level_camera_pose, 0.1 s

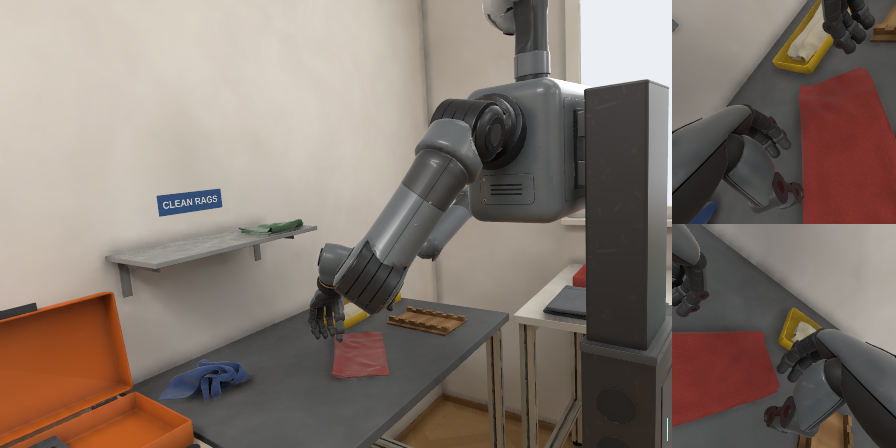R 94 399 1231, 5 100 -5, -68 8 73, 43, tips 17 17 123, 26 77 125, 6 77 125, -15 77 121. L -40 425 1109, 6 99 -11, 45 -13 -88, 44, tips 17 -17 123, 26 -77 125, 6 -77 124, -15 -77 121. Base. Camera 502, -1 13 99, 100 8 0
R523600558505600495432508573043t500500500i500500500m500500500r500500500 L490606527506599489545487412044t500500500i500500500m500500500r500500500 B500500500

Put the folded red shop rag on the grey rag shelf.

R528600557503600497439504579043i500499500m500499500 L491606530504600492534491406044
